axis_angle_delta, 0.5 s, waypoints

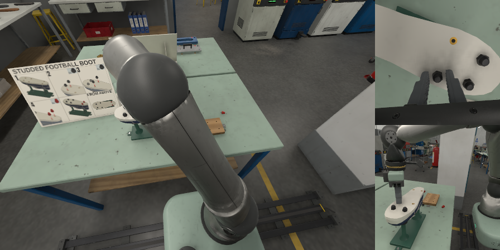R 505 287 179, 0 0 -100, -46 89 0, 26. Camera 6 138 631, 60 -10 -79, -16 -99 0

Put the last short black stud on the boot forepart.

position: -0.3 -2.2 3.5; rotation: 0.10 -0.02 0.99 13.8
